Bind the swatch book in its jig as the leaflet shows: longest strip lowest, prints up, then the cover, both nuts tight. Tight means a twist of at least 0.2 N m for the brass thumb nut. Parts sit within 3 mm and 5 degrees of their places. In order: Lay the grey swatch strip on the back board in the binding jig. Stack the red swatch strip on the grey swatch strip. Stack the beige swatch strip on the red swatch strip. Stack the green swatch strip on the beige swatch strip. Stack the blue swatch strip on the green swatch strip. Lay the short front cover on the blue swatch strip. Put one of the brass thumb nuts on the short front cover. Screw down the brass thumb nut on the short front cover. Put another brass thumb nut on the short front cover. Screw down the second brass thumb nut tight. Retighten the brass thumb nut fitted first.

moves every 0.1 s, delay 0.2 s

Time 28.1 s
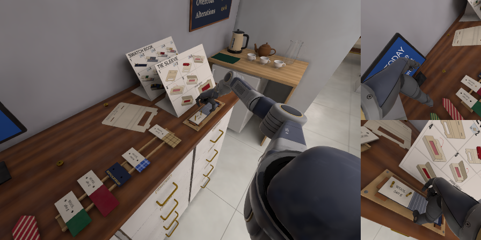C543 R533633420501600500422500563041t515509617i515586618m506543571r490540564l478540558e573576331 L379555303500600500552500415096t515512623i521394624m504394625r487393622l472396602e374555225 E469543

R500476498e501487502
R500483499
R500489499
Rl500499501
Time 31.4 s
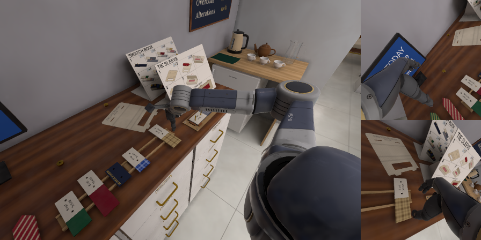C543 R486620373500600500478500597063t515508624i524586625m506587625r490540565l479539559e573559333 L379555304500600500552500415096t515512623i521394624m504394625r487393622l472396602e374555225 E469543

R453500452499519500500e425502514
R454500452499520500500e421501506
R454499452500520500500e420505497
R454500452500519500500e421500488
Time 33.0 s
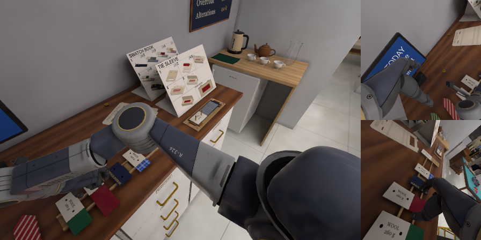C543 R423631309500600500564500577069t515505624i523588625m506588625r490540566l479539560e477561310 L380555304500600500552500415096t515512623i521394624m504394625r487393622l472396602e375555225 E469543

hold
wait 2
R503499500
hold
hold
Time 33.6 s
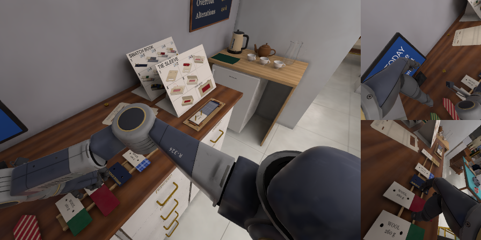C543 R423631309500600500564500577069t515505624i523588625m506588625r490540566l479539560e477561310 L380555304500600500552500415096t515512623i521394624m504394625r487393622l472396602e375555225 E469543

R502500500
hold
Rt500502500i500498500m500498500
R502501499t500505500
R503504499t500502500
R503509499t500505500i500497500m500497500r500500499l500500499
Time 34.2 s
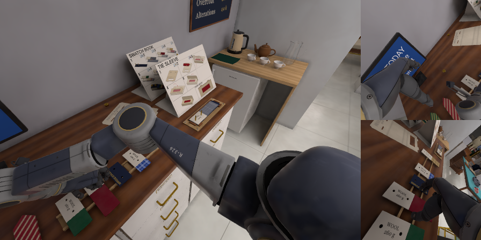C543 R423631310500600500564500577068t515505624i523588625m506588625r490540566l479539560e477561310 L380555304500600500552500415096t515512623i521394624m504394625r487393622l472396602e375555225 E469543

R502514499t500499500i500499500m500499500r499500500l500501500
R501517499t500499500r500500501
R501516500i500501500m500501500r500500501
R502512500
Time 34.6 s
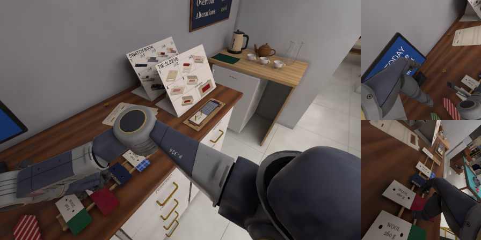C543 R423635309500600500564500577061t515509624i523585625m506585625r490540566l479539559e477564310 L380555304500600500552500415096t515512623i521394624m504394625r487393622l472396602e375555225 E469543

R502507499t500503500i500497500m500497500
R502503500t500512500i500488500m500488500
Rt500512500
Rt500508500i500497500m500497500r500500499
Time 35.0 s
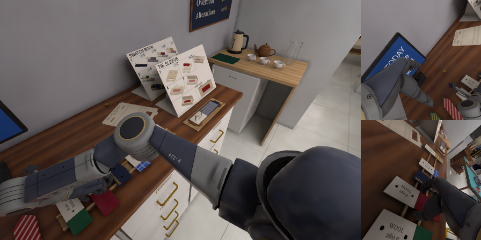C543 R423641309500600500564500577063t515508624i523585625m506585625r490540567l479540560e477567309 L380555304500600500552500415096t515512623i521394624m504394625r487393622l472396602e375555225 E469543

Rt502523497i499493499m500493498r500500497l500500498
Rt503537491i499486497m500487495
Rt503538490i499483497m499484495r500500497l501500497
R502496500t503538489i498479496m499480495r500500497
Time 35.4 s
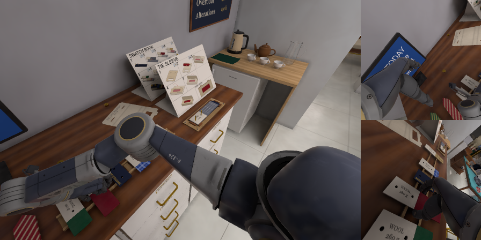C543 R423641310500600500564500577054t515512625i524580626m506581626r490540565l479540559e476567309 L380555304500600500552500415096t515512623i521394624m504394625r487393622l472396602e375555225 E469543

R503491500r500500497l501501498e500491501
R506482503500498500500r500500497l500500498e505486508
R509475509500496500500r500500497l500500498e509484514
R516472516500494500500
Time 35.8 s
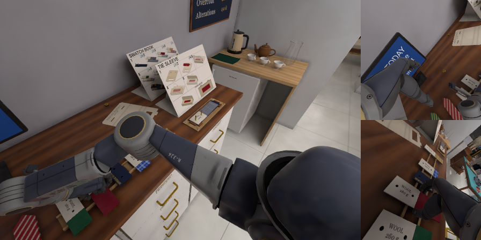C543 R424640310500600500564500577052t515514625i523581625m506581625r490540562l479540556e477565309 L380555304500600500552500415096t515512623i521394624m504394625r487393622l472396602e375555225 E469543

R523472522500491500500r500501497l500501498
R530479530500488500500
R535486537500485500500e541481534
R540493542500483500500t502536490i499480497m500481495r500501499l500501498e549480533
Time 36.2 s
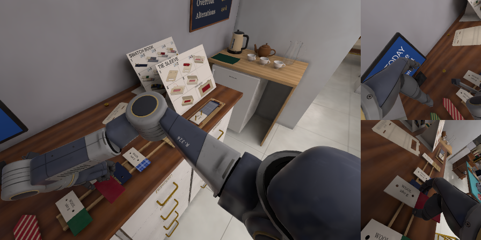C543 R430628316500600500556500583052t515514624i523581625m506581625r490540559l479540554e484557319 L380555304500600500552500415096t515512623i521394624m504394625r487393622l472396602e375555225 E469543

R542497545500482500500e557483531
R543499546500482500500e561486526
R544499546500482500500r499501499e562486519
R544500545500482500500e564486513
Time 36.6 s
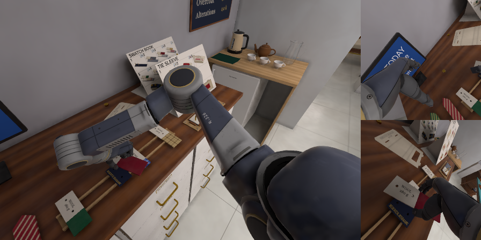C543 R446625334500600500534500594052t515514624i524581625m506581625r490541557l478542551e506549334 L379555303500600500552500415096t515512623i521394624m504394625r487393622l472396602e375555225 E469543

R543499545500481500500e566489507
R543499546500481500500e563489500
R544500546500482500500e561492495
R543499546501482500500t503535491i498481497m499482495r500501499e560499491
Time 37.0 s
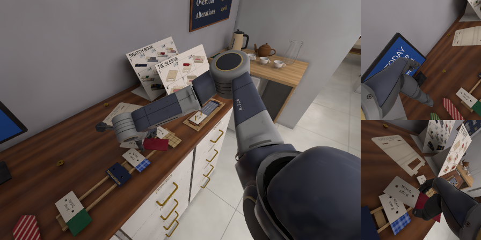C543 R464625355500600500506500600052t515514624i524581625m507581625r490542556l478542551e534543340 L379555303500600500552500415096t515512623i521394624m504394625r487393622l472396602e374555225 E469543

R543499546501481500500e559510488
R543499546500481500500
R543499545500482500500
R540499542500483501500e529507488
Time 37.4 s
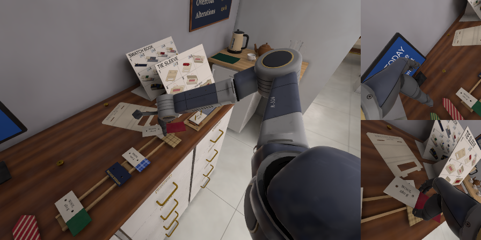C543 R482625375500600500477500597052t515514624i523581625m506581625r490543556l478542551e560542336 L379555303500600500552500415096t515512623i521394624m504394625r487393622l472396602e374555225 E469543

R537499539501483501500e522512491
R535499538501484500500e517521494
R535499538501484500500e512530497
R535498538501484500500e507542500
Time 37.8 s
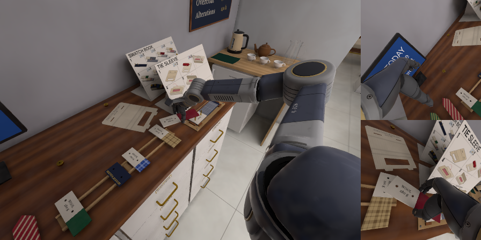C543 R499625394500600500453500588052t515514624i523581625m506581625r490543556l478542551e575546331 L379555303500600500552500415096t515512623i521394624m504394625r487393622l472396602e374555225 E469543

R535499537501484499500e496544504
R533501534500485499500e486533506
R527500528501487500500e480519510
R521499521501490500500
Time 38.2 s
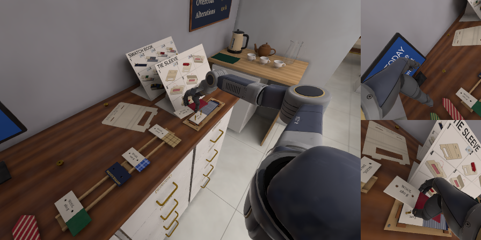C543 R515624412500600500434500575052t515514624i523581625m506581625r490543556l478542551e578562330 L379555303500600500552500415096t515512623i521394624m504394625r487393622l472396602e374555225 E469543

R514499513501494499500
R508499507501496499500
hold
hold
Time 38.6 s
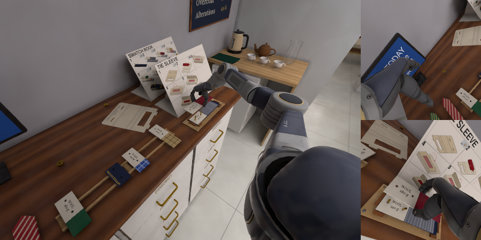C543 R524625422500600500423500564052t515514624i523581625m506581625r490543556l478542551e570568334 L379555303500600500552500415096t515512623i521394624m504394625r487393622l472396602e374555224 E469543

hold
hold
hold
hold
R499498497
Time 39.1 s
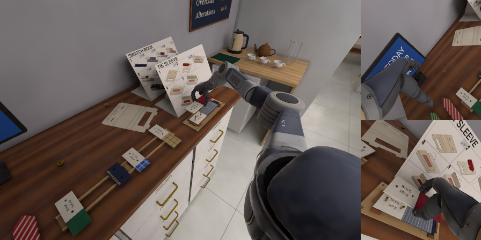C543 R525625423500600500422500563052t515514624i523581625m506581625r490543556l478542551e569568334 L379555303500600500552500415096t515512623i521394624m504394625r487393622l472396602e374555225 E469543

hold
hold
hold
R502500497
R504502495
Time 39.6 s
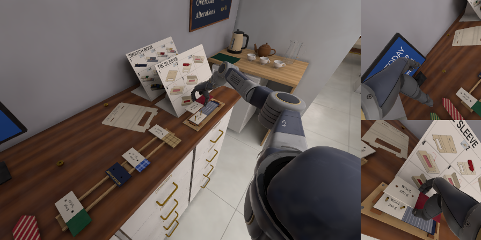C543 R525625423500600500422500563052t515514624i523581625m506581625r490543556l478542551e569568334 L379555303500600500552500415096t515512623i521394624m504394625r487393622l472396602e374555225 E469543

R508504491
R512506488
R512507489
R509506492
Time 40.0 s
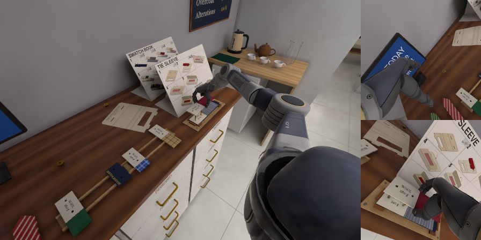C543 R527626420500600500422500563052t515514624i523581625m506581625r490543556l478542551e572569333 L379555303500600500552500415096t515512623i521394624m504394625r487393622l472396602e374555224 E469543

R505505495
R501504497
R500505498
R500506498
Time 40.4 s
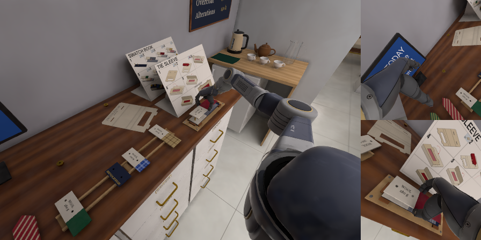C543 R531630418500600500422500563052t515514624i523581625m506581625r490543556l478542551e576571330 L379555303500600500552500415096t515512623i521394624m504394625r487393622l472396602e374555225 E469543

R500509498
R500512499e495504502
R500512499
R500510498
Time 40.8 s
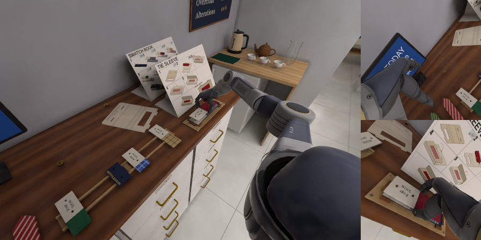C543 R531633418500600500422500563052t515514624i523581625m506581625r490543556l478542551e576573330 L379555303500600500552500415096t515512623i521394624m504394625r487393622l472396602e374555225 E469543

R499506498
R499503499
hold
hold
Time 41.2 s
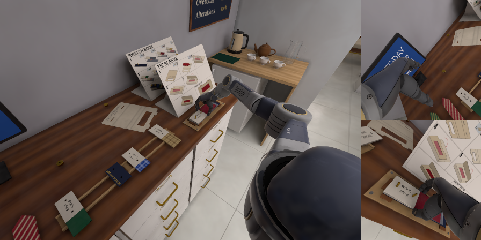C543 R531637418500600500422500563052t515514625i523581625m506581625r490543556l478542551e575575330 L379555303500600500552500415096t515512623i521394624m504394625r487393622l472396602e374555225 E469543

hold
Rt501519497i500490499m500490498
Rt500499500i500499500m500499500
Rt500499500i500502500m500501500
Rt500498500i500503500m500503500
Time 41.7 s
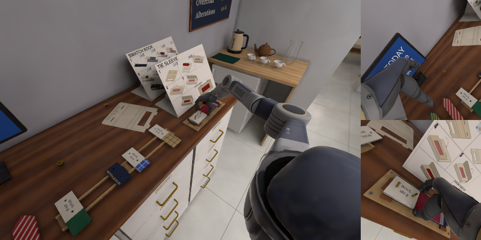C543 R530638418500600500422500563053t515513625i524581625m506581625r490543556l478542551e575575330 L379555303500600500552500415096t515512623i521394624m504394625r487393622l472396602e374555225 E469543

R501499498t500498500i500504500m500504500
Rt500494500i500505500m500505500r500499502l500499501
R500497498t500496500i500503500r500498504l500498504
R499494498t500498500i500499500m500501500r500497504l501497504
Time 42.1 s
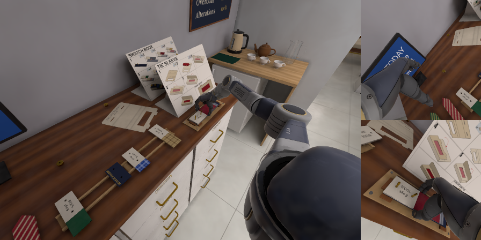C543 R531638418500600500422500563060t515510625i524584625m506584625r490543556l478542551e575575330 L379555303500600500552500415096t515512623i521394624m504394625r487393622l472396602e374555225 E469543

R500487498t500501500i500499500m500499500r500499505l501499505
R499479498i500499500
R496477495500503500500t500498500i500503500m500502500r500500502l500500503
R491480491500508500500r500500502e510484497
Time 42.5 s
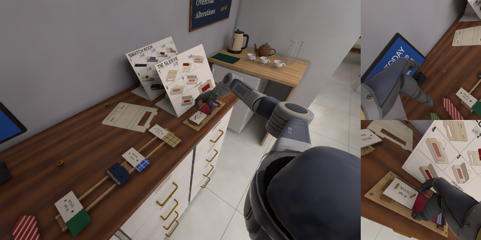C543 R531634418500600500422500563064t515507625i524585625m506586625r490540561l478539556e575574330 L379555303500600500552500415096t515512623i521394624m504394625r487393622l472396602e374555225 E469543

R484486486500515500500r500500502l500500502e512481496
R477493481500521500500i500501500r500500502e511475495
R472497477500523500500r500500502l501500501e505469499
R472499477500523501500e496466503
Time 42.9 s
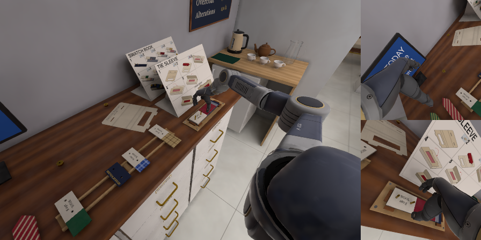C543 R525627414501600500434500575068t515505625i524588625m506588625r490540564l478539559e580567328 L379555303500600500552500415096t515512623i521394624m504394625r487393622l472396602e374555225 E469543

R473500478499523501500r500500501e490475506
R473500477499524501500e486490509
R470499475499526500500e484506511
R467499474500529500500e479518514
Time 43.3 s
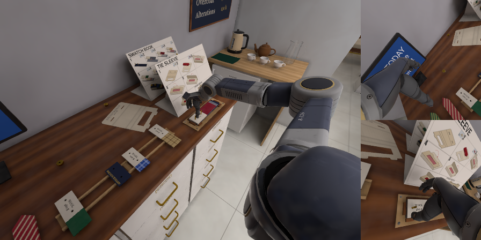C543 R513627404500600500463500593069t515505625i524588625m506588625r490540566l479539559e580554329 L379555304500600500552500415096t515512623i521394624m504394625r487393622l472396602e374555225 E469543

R464499473501532500500e467516519
R459499468500536500500e450510524
R457499466500538500500e438505523
R460500468500535500500
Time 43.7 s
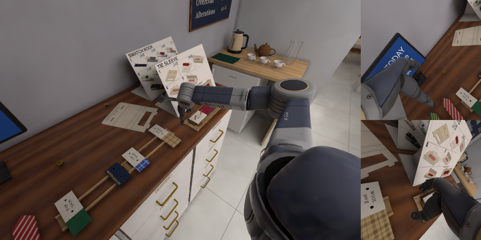C543 R498627393500600500507500600069t515505625i524588625m506588625r490540566l479539559e571558334 L379555303500600500552500415096t515512623i521394624m504394625r487393622l472396602e374555225 E469543

R467501473499530500500e443507511
R475506478499523499500e451504506
R484509484499516499500
R491509490499510500500
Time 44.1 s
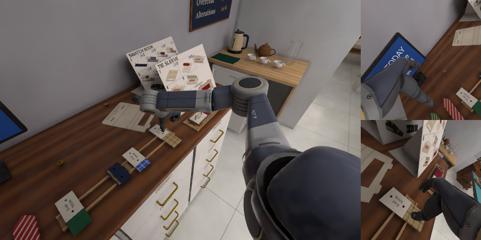C543 R483627380499600501553500585069t515505625i524588625m506588625r490540566l479539559e547560341 L379555303500600500552500415096t515512623i521394624m504394625r487393622l472396602e375555225 E469543

R496507495500505501500
hold
R501501499500500500500
hold
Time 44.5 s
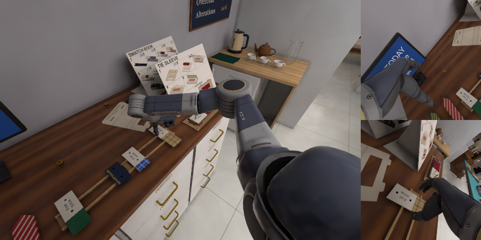C543 R479630377500600501563500577069t515505625i524588625m506588625r490540566l479539559e537562342 L379554303500600500552500415096t515512623i521394624m504394625r487393622l472396602e374554225 E469543

hold
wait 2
R502499500
hold
hold
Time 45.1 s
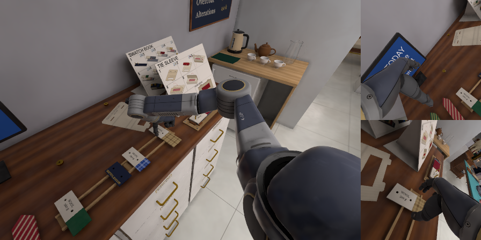C543 R479630377500600500563500577069t515505625i524588625m506588625r490540566l479539559e537562342 L379554303500600500552500415096t515512623i521394624m504394625r487393622l472396602e374554225 E469543

R501500499
hold
Rt500502500i500498500m500498500
R501501499t500504500
R501504499t500501500i500499500
R501509499t500504500i500497500m500497500
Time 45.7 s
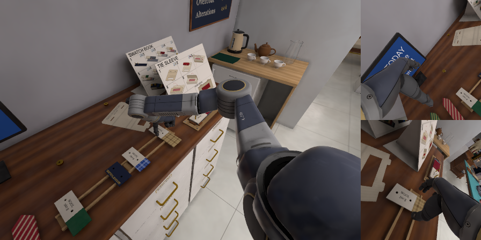C543 R479630377500600500563500577067t515506625i524587625m506588625r490540566l479539559e537562342 L379554303500600500552500415096t515512623i521394624m504394625r487393622l472396602e374554225 E469543

R501514499t500500499i500499500m500499500
R501516499t500500499
R501516499t500499500i500501500m500501500e495507499
R501512499
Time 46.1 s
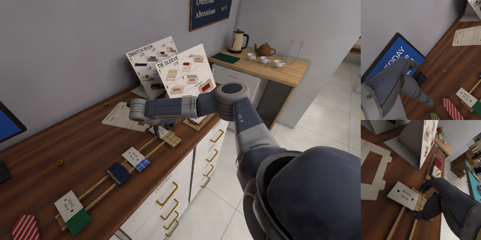C543 R479635377500600500563500577062t515508624i524585625m506585625r490540566l479539559e537565342 L379554303500600500552500415096t515512623i521394624m504394625r487393622l472396602e374554225 E469543

R502507499500500500500t500504501i500498500m500497500
R501504499t500513500i500489500m500489500
Rt500512500i500488500m500488500
Rt500503500i500499500m500498500
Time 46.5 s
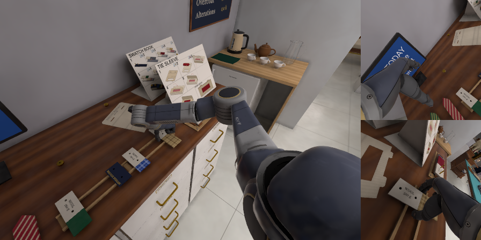C543 R479641377500600500563500577060t515510625i524585625m506585625r490540566l479539559e536568341 L379555303500600500552500415096t515512623i521394624m504394625r487393622l472396602e374555225 E469543

Rt502517497i499494499m500493498r500500498l500500498
R500501498t503532493i498487498m499487496r500500497
Rt503536490i498482497m499482495l501500497
R501497498t503537490i498478497m499479495r500500497
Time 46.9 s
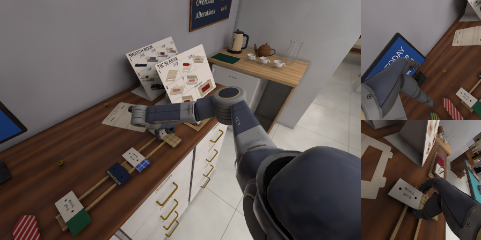C543 R479641377500600501563499577054t515514624i524582625m506582625r490540565l479539558e536568341 L379555303500600500552500415096t515512623i521394624m504394625r487393622l472396602e374555225 E469543

R501493499t503536490i499478496m500479495r500500497l501501497
R504484503500497500500
R509476506500493500500t503538489i499480496m500481495r500500497l500500498
R515472512500487500500l500500498e523479501
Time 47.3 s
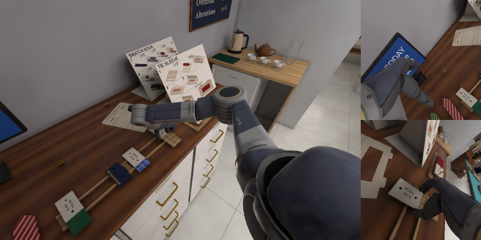C543 R479639377500600500563500578052t515514625i524581625m506581625r490540561l479540555e536568341 L379555303500600500552500415096t515512623i521394624m504394625r487393622l472396602e374555225 E469543

R520471518500481500500t503538489i498481497r500501497l500500498
R527477524500474500500
R532485530500468501500e552488489
R537493534499463501500t503537490r500501499l500501499e554494484
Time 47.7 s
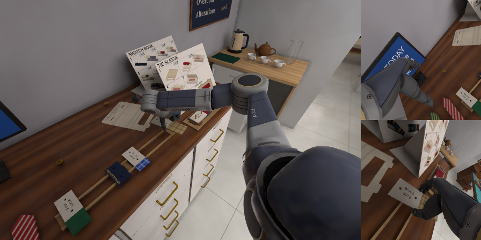C543 R486626384500600500543500590052t515514625i524581625m506581625r490541558l479540553e547558341 L379554303500600500552500415096t515512623i521394624m504394625r487393622l472396602e375554225 E469543

R540498536499460500500e551495480
R537500533500464501500e537499483
R530499528501471501500t502536490i499481497m500482496r499501499l500501499e525505487
R525499524501474501500e517513492
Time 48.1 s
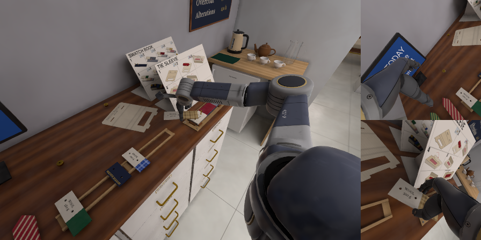C543 R501625399501600499489502599052t515514625i524581625m506581625r490542557l478541552e569555335 L379555303500600500552500415096t515512623i521394624m504394625r487393622l472396602e374555225 E469543

R524499523501475501500e511519493
R525499524501475500500e503524497
R525499523501475500500t503534491i498482497r500501500e494525503
R522500520501476500500m499482495e488522505
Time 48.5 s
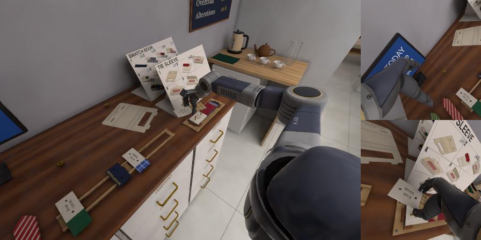C543 R512625410500600499451501587052t514514625i524581625m507581625r490542556l478542551e578561330 L379556304500600500552500415096t515512623i521394624m504394625r487393622l472396602e374556225 E469543

R519499517501480500500t504534491e483514508
R514500511501486500500
R508499506501491500500
hold
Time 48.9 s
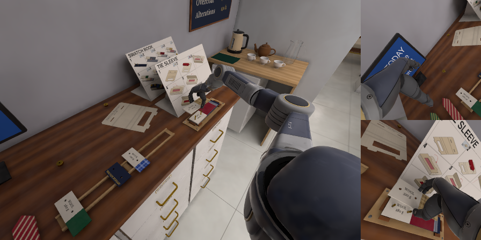C543 R522625419500600500427500568052t515514625i524581625m507581625r490543556l478542551e574569332 L379555303500600500552500415096t515512623i521394624m504394625r487393622l472396602e374555225 E469543

R501499499500498499500
hold
hold
hold
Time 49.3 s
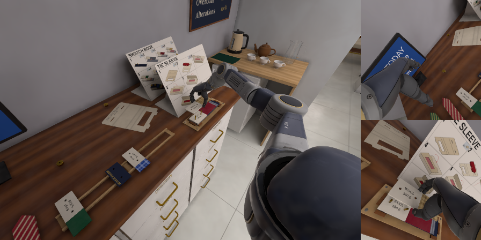C543 R523625421500600500422500563052t515514625i524581625m507581625r490543556l478542551e571570333 L379555303500600500552500415096t515512623i521394624m504394625r487393622l472396602e374555225 E469543

hold
R500498498
R499498497
hold
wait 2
